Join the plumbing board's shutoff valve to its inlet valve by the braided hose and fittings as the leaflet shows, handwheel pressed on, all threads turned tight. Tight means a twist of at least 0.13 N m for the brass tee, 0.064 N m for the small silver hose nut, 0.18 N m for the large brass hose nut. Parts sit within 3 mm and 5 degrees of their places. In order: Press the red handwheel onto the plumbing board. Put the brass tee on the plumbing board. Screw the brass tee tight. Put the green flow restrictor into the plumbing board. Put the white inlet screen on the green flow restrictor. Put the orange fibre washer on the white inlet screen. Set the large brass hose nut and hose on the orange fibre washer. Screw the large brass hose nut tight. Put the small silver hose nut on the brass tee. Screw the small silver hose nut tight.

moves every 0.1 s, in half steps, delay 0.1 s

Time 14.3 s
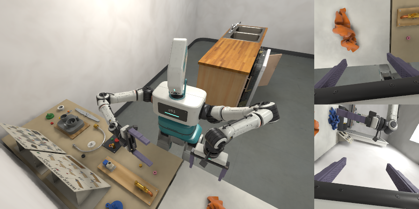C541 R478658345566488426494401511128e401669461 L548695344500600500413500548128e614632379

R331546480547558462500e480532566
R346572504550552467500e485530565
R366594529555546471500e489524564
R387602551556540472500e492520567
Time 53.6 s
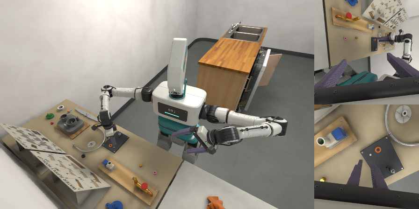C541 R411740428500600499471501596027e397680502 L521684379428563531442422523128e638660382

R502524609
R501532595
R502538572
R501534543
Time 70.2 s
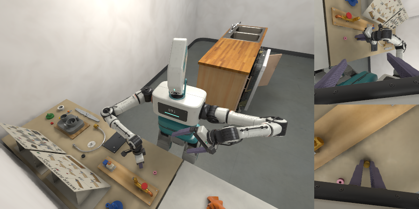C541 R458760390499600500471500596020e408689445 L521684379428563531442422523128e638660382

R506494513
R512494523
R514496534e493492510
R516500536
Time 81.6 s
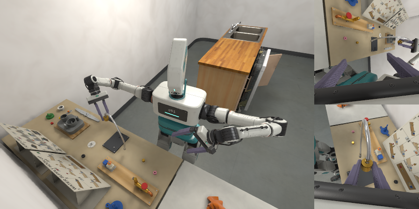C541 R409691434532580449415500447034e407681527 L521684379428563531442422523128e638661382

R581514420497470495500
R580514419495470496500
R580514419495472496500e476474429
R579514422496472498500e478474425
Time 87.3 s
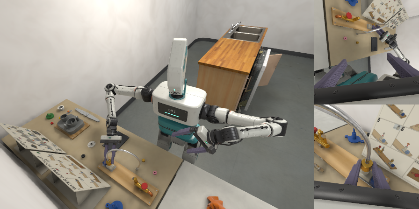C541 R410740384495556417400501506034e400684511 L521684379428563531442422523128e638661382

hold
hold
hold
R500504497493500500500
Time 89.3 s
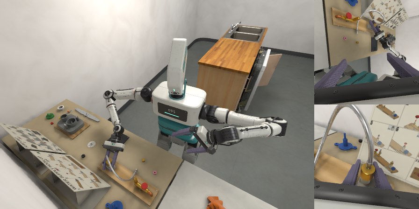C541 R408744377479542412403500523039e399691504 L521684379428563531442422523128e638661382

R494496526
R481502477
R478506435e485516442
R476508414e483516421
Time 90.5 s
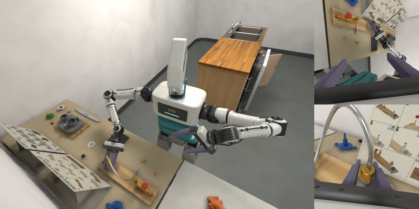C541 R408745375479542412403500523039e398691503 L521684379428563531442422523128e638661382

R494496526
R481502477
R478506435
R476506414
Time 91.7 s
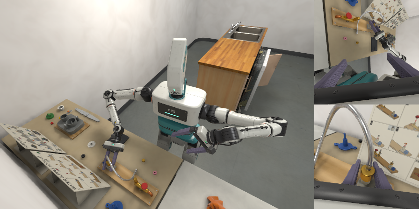C541 R408744377479542412403500523039e398691503 L521684379428563531442422523128e638660382

R501496519
hold
hold
hold
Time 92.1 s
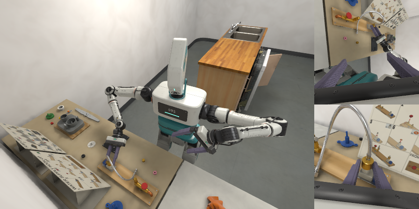C541 R410744384479542412403500523039e400688510 L521684379428563531442422523128e638660382

R495500506
R491500504
R486502470
R478506432
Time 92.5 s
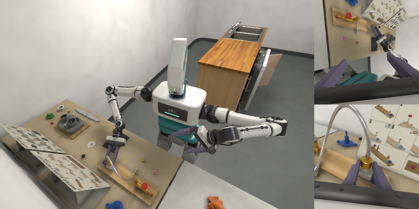C541 R409744385480542412403500523039e400688511 L521684379428563531442422523128e638660382

R475508410
R476506411
R491502443
R510500483
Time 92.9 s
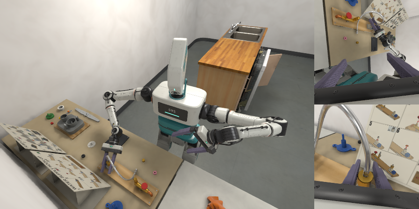C541 R405745368480542412403500523039e398693496 L521684379428563531442422523128e638660382

R520498532
R524494571
R529494592
R524492586
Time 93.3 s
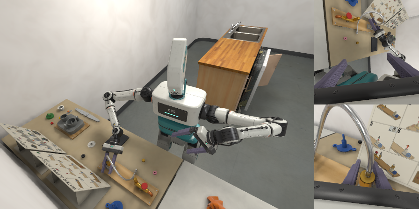C541 R407745373479542412403500523039e398693500 L521684379428563531442422523128e638660382

R514496551
R501498519502498499461
hold
hold
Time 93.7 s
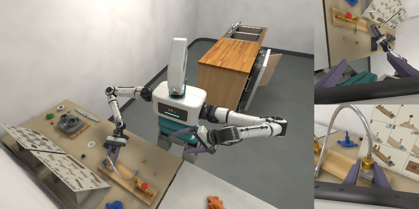C541 R410744384479542412403500523039e400689510 L521684379428563531442422523128e638660382

hold
hold
hold
R500500500500502500500
R500500500500512500500
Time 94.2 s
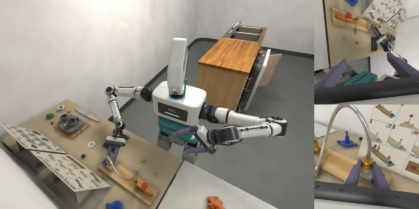C541 R409744384480543412403500523033e400689510 L521684379428563531442422523128e638660382

R499500498500526500500e491516467
R498500501500534500500
R498500501500532500500
R498500501499532498500
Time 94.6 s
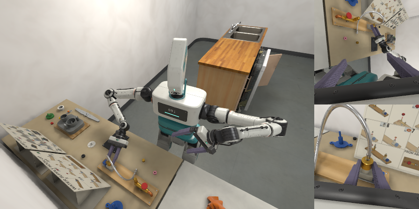C541 R409744384465543417408500539034e399692505 L521684379428563531442422523128e638661382

R498500501499532498500
R498500501500532500500e498528432
R497500500500528500500
R499500498500520500500
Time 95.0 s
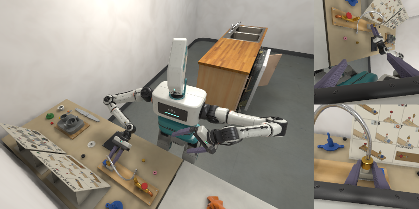C541 R409744385449542425417500556034e398698493 L521684379428563531442422523128e638660382

hold
hold
hold
R500500500500502500511
hold
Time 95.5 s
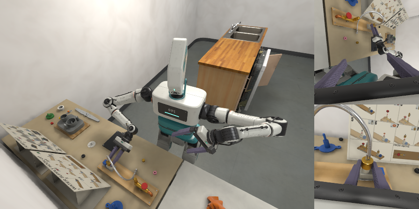C541 R409744384444542429422500562033e398700488 L521684379428563531442422523128e638661382

hold
hold
R500498500
R506494508
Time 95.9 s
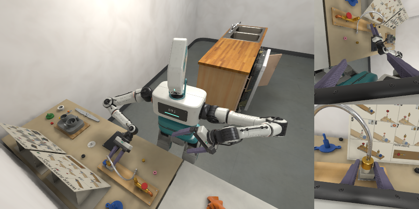C541 R409744384443542429422500563044e398700487 L521684379428563531442422523128e638661382

R514488517502500499484
R528482522507500495500
R541476520516498491500
R553480506527496486500
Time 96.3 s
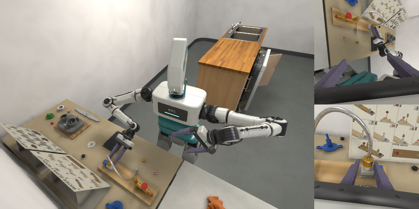C541 R413741388444546431422500563036e398700488 L521684379428563531442422523128e638661382

R567482491536492482500
R570496487544492479500e503474412
R570502484546490475500
R570506484545490473500
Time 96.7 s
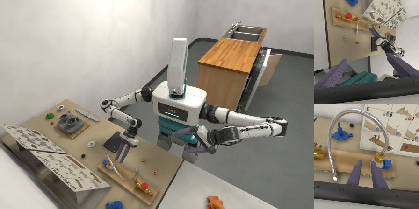C541 R427738387456571445418494557028e398696474 L521684379428563531442422523128e638660382

R570508484545488473500
R569512483545486473500
R567518484544486471500
R561526486539488472500
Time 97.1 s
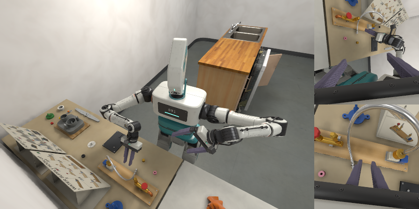C541 R440740383474590466413494549028e403692456 L521684379428563531442422523128e638660382

R552534487533490474500
R535544490525492480500
R517546493515494487500
R507538495
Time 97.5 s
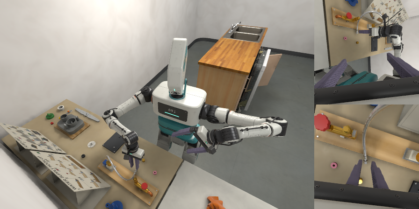C541 R452749380495599491408499540028e409695445 L521684379428563531442422523128e638660382

R502526499
R500512500500500500500
hold
hold
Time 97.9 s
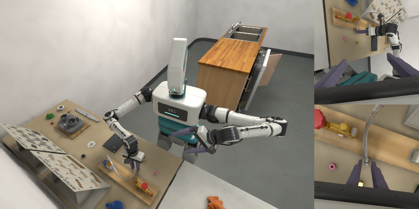C541 R452753380497600492408500539028e410698445 L521684379428563531442422523128e638661382

R499504498
R499510498
R499520498e500500500
R498526497
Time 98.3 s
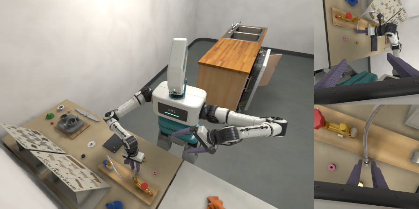C541 R452754380497600492408500539028e410698445 L521684379428563531442422523128e638661382

R498522497
R499516498
R500508500498500501500
hold
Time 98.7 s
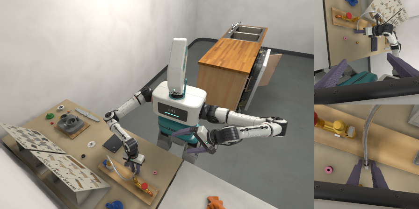C541 R451759379497600492408500539028e410699445 L521684379428563531442422523128e638661382

R500500500
R499500498500500500472
hold
hold
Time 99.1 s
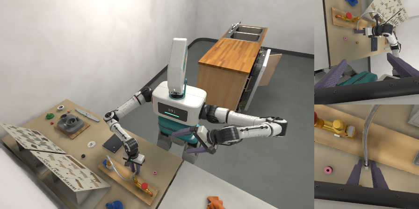C541 R451759379496600492408500539028e410700445 L521684379428563531442422523128e638661382

hold
hold
hold
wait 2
R500488500
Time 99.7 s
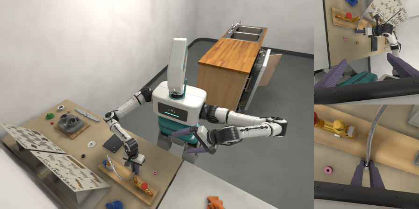C541 R451759379496600492408500539017e410699445 L521684379428563531442422523128e638661382

R500472500497498500500
R502456499491492504500
R502446499483486507500
R503444493474480509500
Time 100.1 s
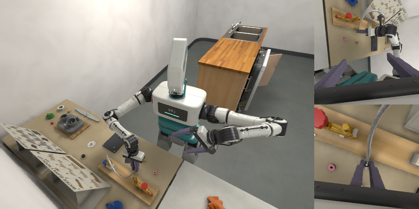C541 R452752379495599486406500535017e409697446 L521684379428563531442422523128e638661382

R503446490469474508500
R502448486466472507500
R503450480466472507500
R505452477465472506500
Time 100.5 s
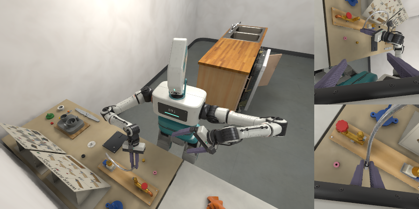C541 R452740376494592462401500517017e405694453 L521684379428563531442422523128e638661382

R507454473465472503500
R507458468464472498500
R507462465464472498500
R507466461463472497500
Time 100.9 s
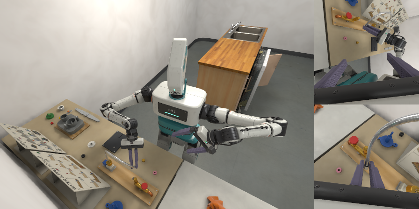C541 R454731370503579439400501495017e401694462 L521684379428563531442422523128e638661382

R508470460464472494500
R509476457464472491500e492512547
R509482454464472491500
R507494458467474489500
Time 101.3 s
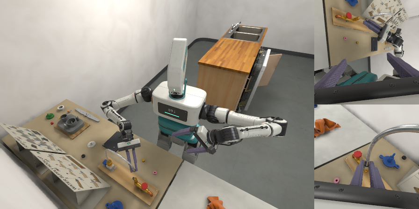C541 R455725362519563424403501477017e399697473 L521684379428563531442422523128e638661382

R506504467473478490500
R502510479481486491500
R500512490489492495500
R499506496
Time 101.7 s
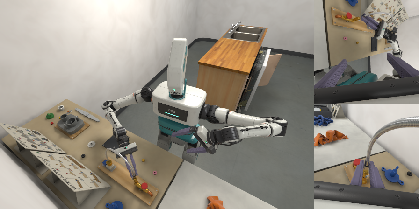C541 R456725355536544417408501461017e399701477 L521684379428563531442422523128e638661382

hold
hold
R500504500
R502510499
R503516500499500498500
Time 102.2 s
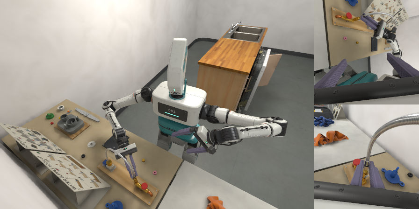C541 R456726354536543417408500460017e399701478 L521684379428563531442422523128e638661382

R501516502
R498516501500500500500
R500516500
R500512500
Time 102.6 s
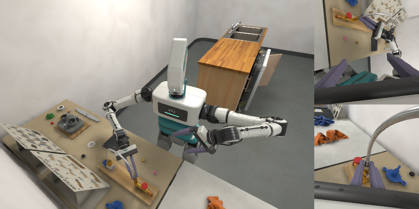C541 R457729354537542417408501460017e399703478 L521684379428563531442422523128e638661382

R500506500
hold
R502506499
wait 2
R503508500503516500500e512534499
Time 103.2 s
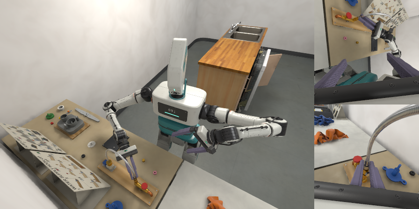C541 R456731354537542417408501460017e400703478 L521684379428563531442422523128e638661382

R503508500503532500500e525566494
R502508499502540499500
R502508499502542499500
R502508499502544499500
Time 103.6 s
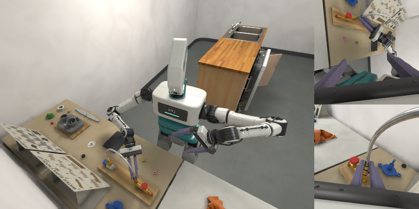C541 R456731354515542411401500484017e404714477 L521684379428563531442422523128e638661382

R500508500500544497510
R500506500502530496508
R502506499502512496500
hold
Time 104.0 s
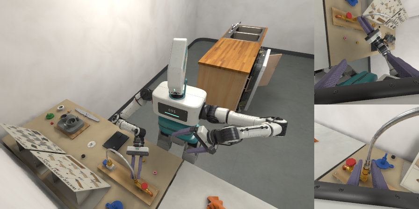C541 R456731354490543410401501511027e414727467 L521684379428563531442422523128e638661382

hold
R500500500490500503500
R499500498475500503500
R499500498468500503500
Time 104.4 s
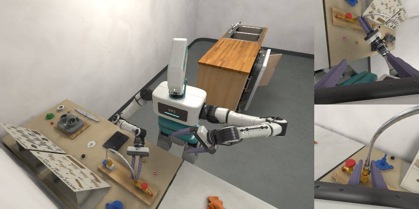C541 R456731354490538408401501511025e414728468 L521684379428563531442422523128e638661382

R499498498463500504500
R497500500473500504500
R491502501
R487498482e494492492
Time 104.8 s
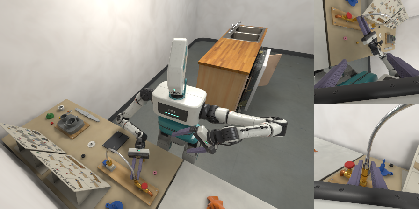C541 R455731354489517402401500511025e419735478 L521684379428563531442422523128e638661382

R490500455e500492466
R489500437e507498451
R490502434e512498447
R500500451
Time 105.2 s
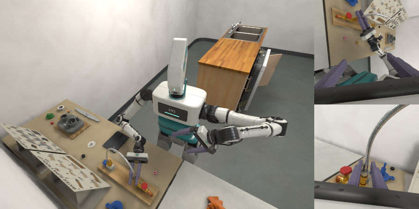C541 R454731344490517402401500511026e419734473 L521684379428563531442422523128e638661382

R518498477
R523500515
R515500546
R515500563
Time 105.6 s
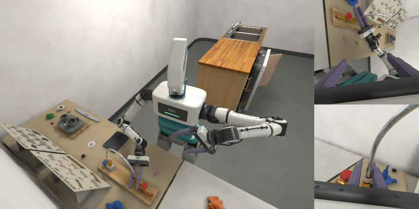C541 R455731342488517402401500512026e421735468 L521684379428563531442422523128e638660382

R513500567
R500500549
R485500523
R479500488e486488498
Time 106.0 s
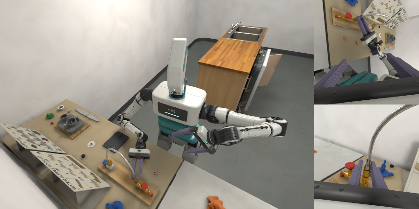C541 R456731353489517402401500511025e420736478 L521684379428563531442422523128e638660382

R486500456e496492466
R489500437
R490500434
R501500453
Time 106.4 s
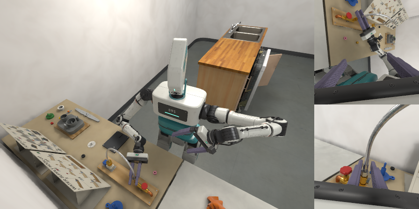C541 R453731344489517402401500511025e419734473 L521684379428563531442422523128e638661382

R517498478
R522500514
R515500546
R512500562e488502545
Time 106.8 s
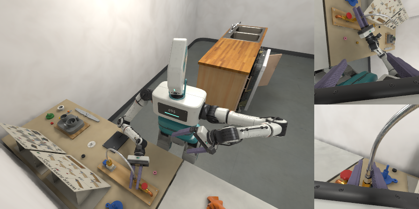C541 R455731342489517402401500512026e422735468 L521684379428563531442422523128e638661382

R515500566e486500549
R503500549
R487498524
R479498488
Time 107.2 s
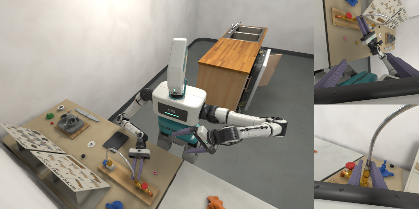C541 R456731353489517402401500511025e419735477 L521684379428563531442422523128e638661382

R486500456
R489502439
R491502435
R501500453
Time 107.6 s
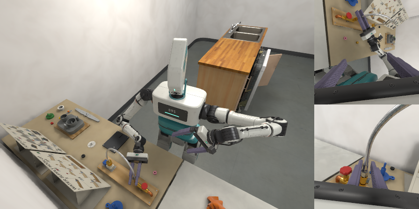C541 R453731344489517402401500511026e419735473 L521684379428563531442422523128e638661382

R517500478500500500500e510502473
R525500514e503504500
R515498546e495504531
R514500564e492504547
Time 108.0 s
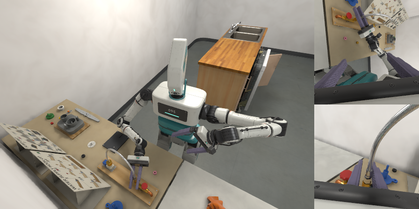C541 R455731342489517402401500511026e421735467 L521684379428563531442422523128e638661382

R513500567e492504550
R508500549
R499500526
R495500511
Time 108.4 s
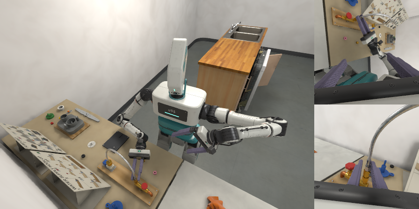C541 R457731353489517402401500511025e419736477 L521684379428563531442422523128e638661382

R494500502
hold
hold
R500500500500500500486
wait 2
